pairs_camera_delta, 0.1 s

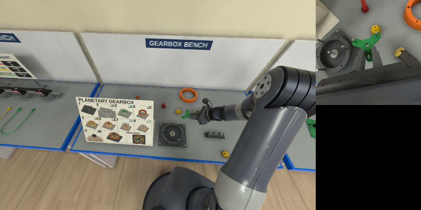R 217 70 773, -55 14 83, 57 -66 49, 19. Base. Camera 752, 0 -61 -80

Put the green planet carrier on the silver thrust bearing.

position x=-32 y=+22 z=-19 rotation rx=-0.6 ry=-5.8 rz=-7.6 grip=-9 | base forward=+0 left=+0 turn_left=+0.0
